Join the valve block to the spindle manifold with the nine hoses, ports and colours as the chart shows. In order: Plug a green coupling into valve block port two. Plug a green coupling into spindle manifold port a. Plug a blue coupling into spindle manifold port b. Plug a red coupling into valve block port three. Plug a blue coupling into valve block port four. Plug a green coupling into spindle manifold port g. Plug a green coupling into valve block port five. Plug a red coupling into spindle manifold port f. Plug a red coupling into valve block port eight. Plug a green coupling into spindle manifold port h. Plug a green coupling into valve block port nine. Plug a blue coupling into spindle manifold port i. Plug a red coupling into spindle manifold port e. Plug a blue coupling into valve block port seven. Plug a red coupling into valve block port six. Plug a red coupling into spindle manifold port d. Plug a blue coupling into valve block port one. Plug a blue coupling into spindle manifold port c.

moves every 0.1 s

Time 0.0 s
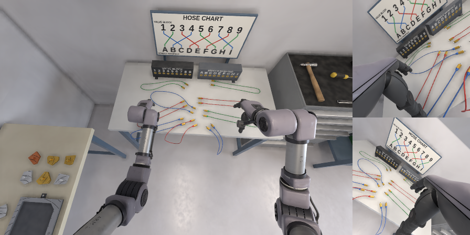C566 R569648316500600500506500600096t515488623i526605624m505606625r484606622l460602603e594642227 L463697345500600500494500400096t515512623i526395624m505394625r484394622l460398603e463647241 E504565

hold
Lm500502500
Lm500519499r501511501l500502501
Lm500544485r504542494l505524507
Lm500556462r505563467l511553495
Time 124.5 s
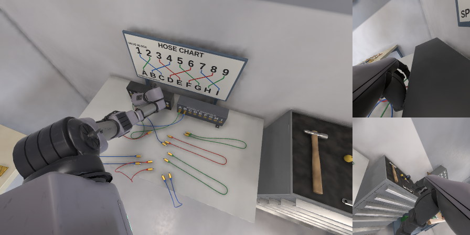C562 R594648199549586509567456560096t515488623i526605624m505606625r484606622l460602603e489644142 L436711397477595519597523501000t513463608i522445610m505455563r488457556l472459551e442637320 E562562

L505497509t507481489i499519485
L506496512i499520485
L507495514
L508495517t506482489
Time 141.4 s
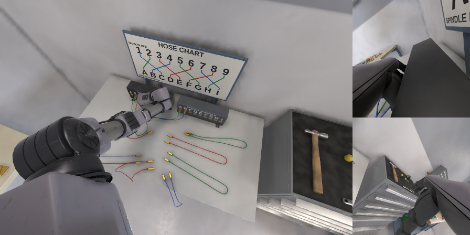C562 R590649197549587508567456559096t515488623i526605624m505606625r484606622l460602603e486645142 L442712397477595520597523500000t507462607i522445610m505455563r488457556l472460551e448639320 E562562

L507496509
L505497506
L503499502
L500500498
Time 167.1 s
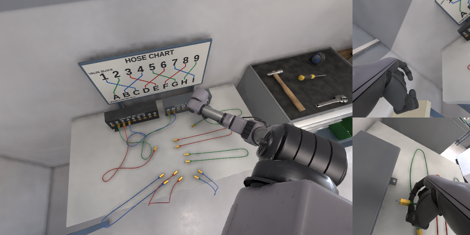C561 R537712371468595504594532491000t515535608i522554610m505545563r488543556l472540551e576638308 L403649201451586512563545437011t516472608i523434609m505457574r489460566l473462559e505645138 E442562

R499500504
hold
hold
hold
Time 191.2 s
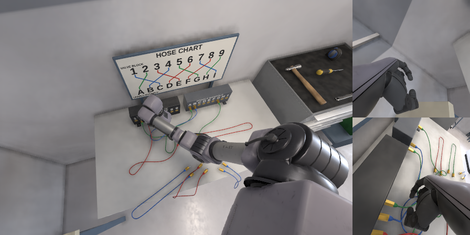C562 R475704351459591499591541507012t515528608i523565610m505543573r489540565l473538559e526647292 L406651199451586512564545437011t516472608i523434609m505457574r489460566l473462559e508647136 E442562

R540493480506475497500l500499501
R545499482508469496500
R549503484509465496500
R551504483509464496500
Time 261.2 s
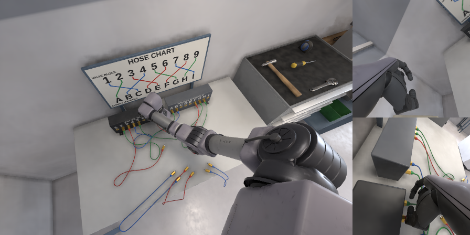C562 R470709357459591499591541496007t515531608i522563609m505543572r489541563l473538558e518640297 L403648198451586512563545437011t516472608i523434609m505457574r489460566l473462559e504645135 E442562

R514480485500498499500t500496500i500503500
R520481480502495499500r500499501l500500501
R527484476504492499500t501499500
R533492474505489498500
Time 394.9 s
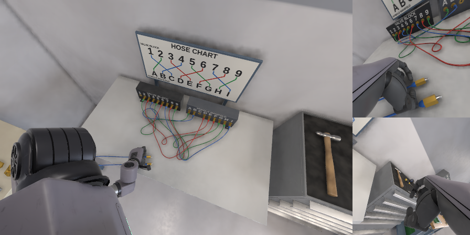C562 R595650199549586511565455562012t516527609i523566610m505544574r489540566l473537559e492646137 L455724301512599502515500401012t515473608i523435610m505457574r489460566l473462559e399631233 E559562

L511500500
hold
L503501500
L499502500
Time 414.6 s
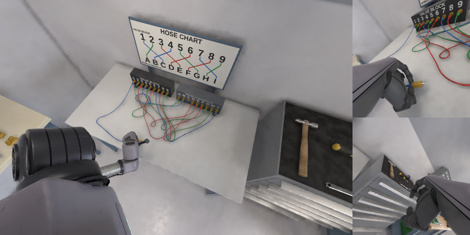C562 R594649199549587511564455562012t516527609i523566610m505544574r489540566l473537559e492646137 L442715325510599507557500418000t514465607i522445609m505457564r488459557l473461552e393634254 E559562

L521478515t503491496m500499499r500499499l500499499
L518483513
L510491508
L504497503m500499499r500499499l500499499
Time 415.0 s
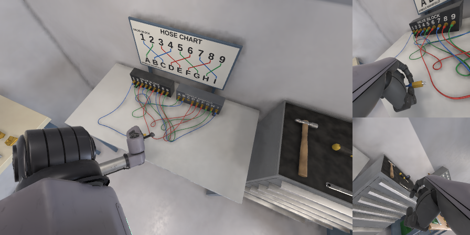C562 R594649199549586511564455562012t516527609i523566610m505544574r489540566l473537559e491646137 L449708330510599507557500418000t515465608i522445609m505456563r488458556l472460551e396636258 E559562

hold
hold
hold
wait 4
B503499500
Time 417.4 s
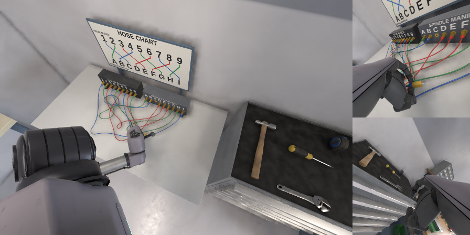C562 R594647203549587511565456562012t516527609i523566610m505544574r489540566l473537559e492644142 L450706335510599507556500417000t515465608i522445609m505455563r488457555l472460551e397634264 E559562

hold
hold
hold
L501500505500496499500t503488494i499511493
L501501513499490499500t503487494i499512493
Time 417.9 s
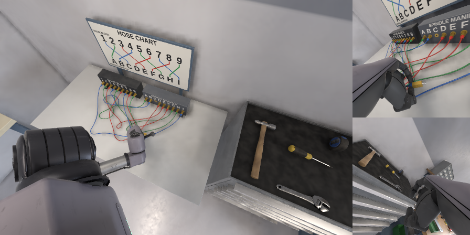C562 R594647203549587511565455562012t516527609i523566610m505544574r489540566l473537559e492644142 L451706336510599507558500418000t515465607i522445609m505455563r488457555l472460551e397635265 E559562

L502501524498481498500t503486493i499513492
L503501535497474497500
L504502543496467497500
L505502548495463497500
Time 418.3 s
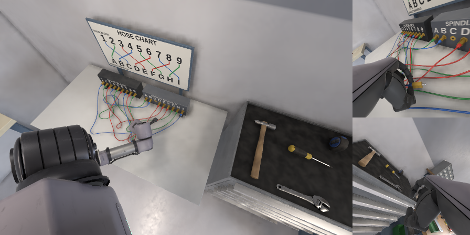C562 R594647203549587511565455562012t516527609i523566610m505544574r489540566l473537559e492644142 L452707349512599507582494443000t513464607i522445609m505455563r488457555l472460551e404639282 E559562

L506502549496463497500
L506502549496466497500
L507503544497473498500
L509504538498482498500
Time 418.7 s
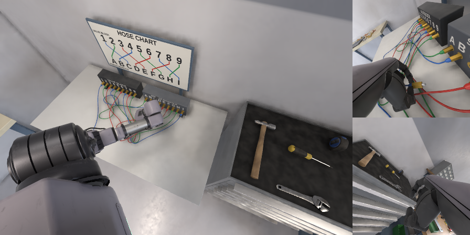C562 R594647204549586511565455562012t516527609i523566610m505544574r489540566l473537559e492644142 L454708368513599508598488487000t513464607i522445609m505455563r488457555l472460551e417639304 E559562

L511506533499490499500
L511506530
L511505526
L509503521
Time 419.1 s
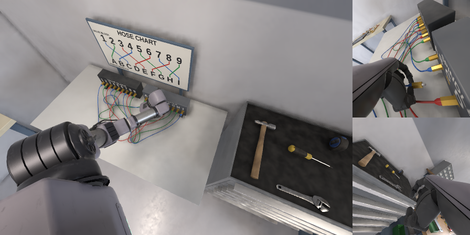C562 R594647203549586511565455562012t516527609i523566610m505544574r489540566l473537559e491644142 L459711381514599508599487496000t513464607i522445609m505455563r488457555l472460551e430640312 E559562

L506501514
L503500509t505487494
L501500504
hold
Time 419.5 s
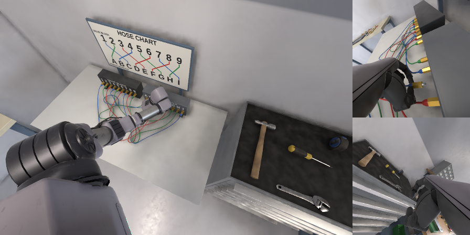C562 R594647203549586511565455562012t516527609i523566610m505544574r489540566l473537559e492644142 L461711385514599508599487495000t514464607i522445609m505455563r488457555l472460551e435639314 E559562

hold
hold
hold
L501500502500499500500
L502501504500498500500
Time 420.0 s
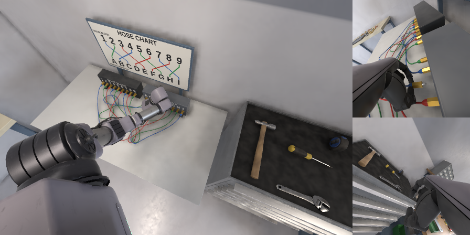C562 R594647203549587511565455562012t516527609i523566610m505544574r489540566l473537559e492644142 L461711385513599508599487495000t514464607i522445609m505455563r488457555l472460551e435639314 E559562

L504501508500497500500
L505500509
L505499510500499500500
L504499510
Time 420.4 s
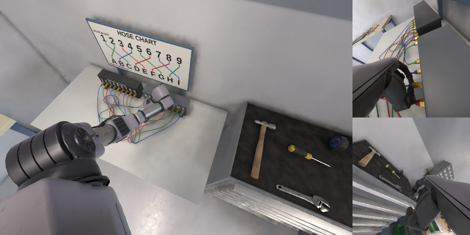C562 R594647203549586511565455562012t516527609i523566610m505544574r489540566l473537559e492644142 L463711389513599508599487499000t514464607i522445609m505455563r488457555l472460551e440639317 E559562

L505499510
L505498509
L505498508500500500500
L505498508
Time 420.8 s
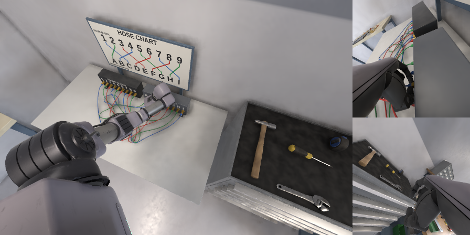C562 R594647203549587511565456562012t516527609i523566610m505544574r489540566l473537559e492644142 L464711391513599508599487499000t513463607i522445609m505455563r488457555l472460551e444638319 E559562

hold
L504498507
hold
hold
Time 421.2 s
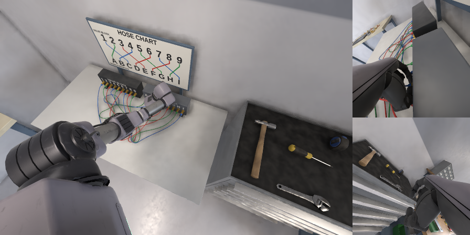C562 R594647203549587511565456562012t516527609i523566610m505544574r489540566l473537559e492644142 L464711391513599507599487500000t513463607i522445609m505455563r488457555l472460551e445638319 E559562

L505498508
L506497509t506482491i499518488
L508497511t506481490i499519487
L509496513
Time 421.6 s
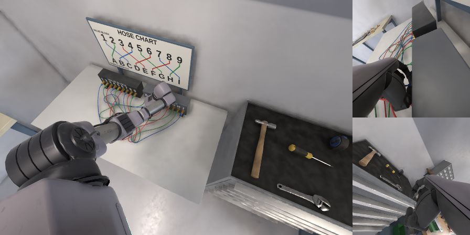C562 R594647203549587511565456562012t516527609i523566610m505544574r489540566l473537559e492644143 L464711392512599507599488500000t512462607i522445609m505455563r488457555l472460551e446637320 E559562

L510495515
L511495517
L511495517
L510495515
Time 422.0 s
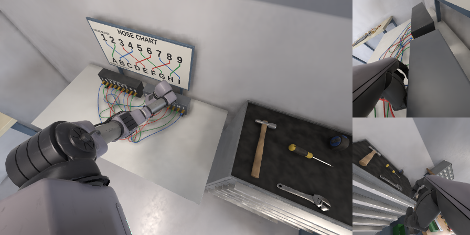C562 R590651202549587511564456562012t516527609i523566610m505544574r489540566l473537559e488648141 L459715392512599507599488501000t511461607i522444610m505455563r488457555l472460551e443641319 E559562

hold
hold
L509496512
L507497509
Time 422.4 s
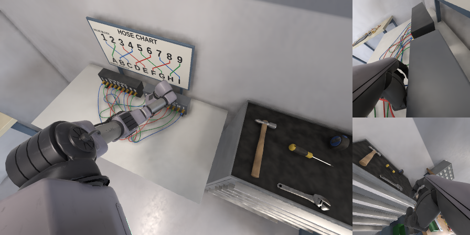C562 R590651202549587511565456562012t516527609i523566610m505544574r489540566l473537559e488648141 L459715392512599507599488501000t511461607i522444610m505455563r488457555l472460551e443641320 E559562

L504499504
L501501500
L500503497
L499503496
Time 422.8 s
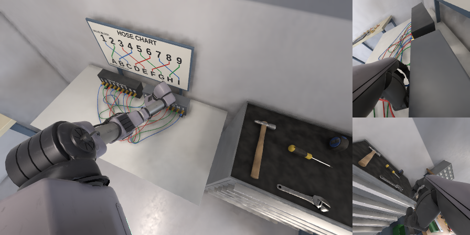C562 R594647204549587511565455562012t516527609i523566610m505544574r489540566l473537559e492644142 L464711392513599509599487500000t512462607i522445610m505455563r488457555l472460551e445638319 E559562

L499503496
L499503496
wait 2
L500503497t503490495i499511494
L500503499t500499500i500501500
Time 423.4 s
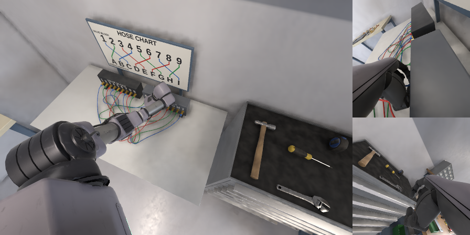C562 R594647204549586511565455562012t516527609i523566610m505544574r489540566l473537559e492644142 L464711392513599508599487499000t513462608i522445610m505455563r488457555l472460551e444638319 E559562

Lt500501500i500499500
hold
Lt501501499i500499499
L500502499i500498500
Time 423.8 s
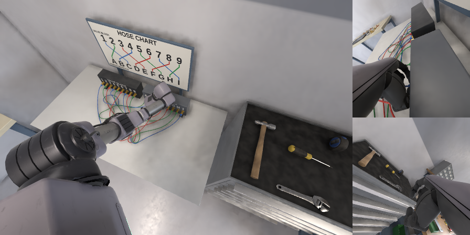C562 R594647203549587511565455562012t516527609i523566610m505544574r489540566l473537559e492644142 L464711392513599508599487499000t512464608i522444610m505455563r488457555l472460551e445638319 E559562

Lt501505500i501494500m500500501r500500501
Lt502506500i501493500m500501505r500502505l500501504
L500502499t503507501i501492500m500501506r500503506
L500500499t504507501i501492501m500500506r500502507l500501504
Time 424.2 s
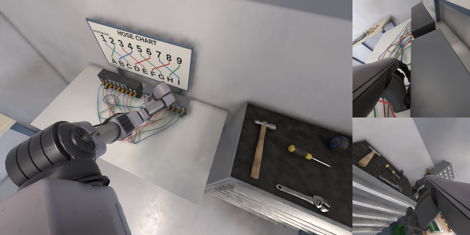C562 R594647203549587511565455562012t516527609i523566610m505544574r489540566l473537559e492644142 L464711392513599508599487499002t514466606i522442608m505456567r489459560l472461553e444638319 E559562

L499497499t503508502i501493502m500500506r500501506l500501504
L497491496t502506502i500494502m500501505r500500504l500501504
L493484491t500505501i501493502m500501504l500501504
L491476483500502500500t499501500
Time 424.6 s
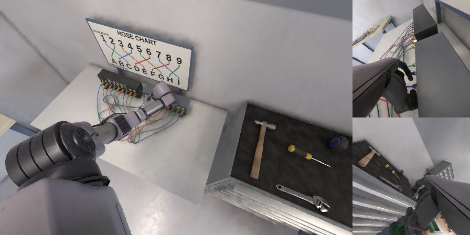C562 R594647204549587511565455562012t516527609i523566610m505544574r489540566l473537559e492644142 L463707390513599508599487499013t517474609i523434610m505457573r489460565l473462558e439638318 E559562

L490472475499505500500i500498500r500500501
L488469465498511500500t499503500i500498500
L487468458498517499500t499507501i500495499
L488470455498521499500t500510500i501492499
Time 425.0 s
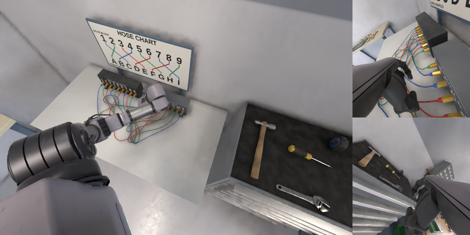C562 R594647203549587511565455562012t516527609i523566610m505544574r489540566l473537559e492644142 L459695377514599506598487485019t516477609i523429610m505457574r489460566l473462559e418634314 E559562

L490473457497521500500t500510502i501491502
L493481468497517500500
L496487479498511499500t500503502
L498494489498506499500
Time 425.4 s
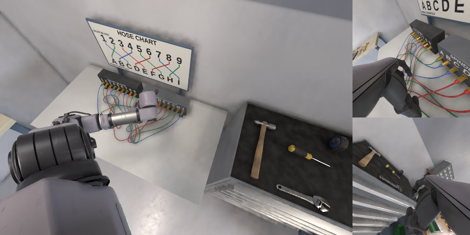C562 R594647203549587511565455562012t516527609i523566610m505544574r489540566l473537559e492644142 L455687364515599501592486464032t516486610i524421612m505457574r489460566l473462559e401625313 E559562

hold
hold
hold
hold
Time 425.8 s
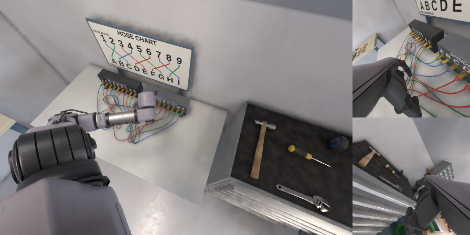C562 R594647203549587511565455562012t516527609i523566610m505544574r489540566l473537559e492644142 L455685362516599499591485461033t515487611i524420612m505457574r489460566l473462559e399623314 E559562

hold
hold
hold
hold
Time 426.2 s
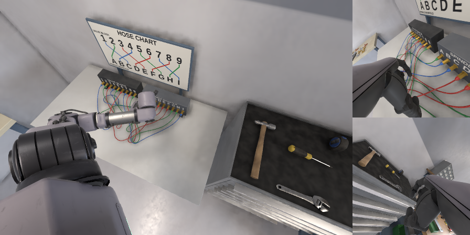C562 R594647203549587511565455562012t516527609i523566610m505544574r489540566l473537559e492644142 L455685362516599499591485461033t515487611i524420612m505457574r489460566l473462559e399623314 E559562

hold
hold
hold
hold
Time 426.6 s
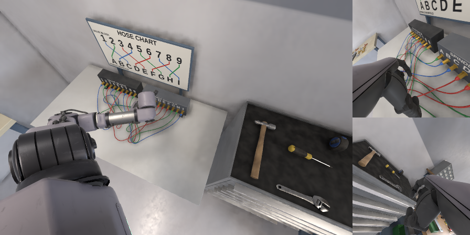C562 R594647203549587511565455562012t516527609i523566610m505544574r489540566l473537559e492644142 L455685362516599499591485461033t515487611i524420612m505457574r489460566l473462559e399623314 E559562

done
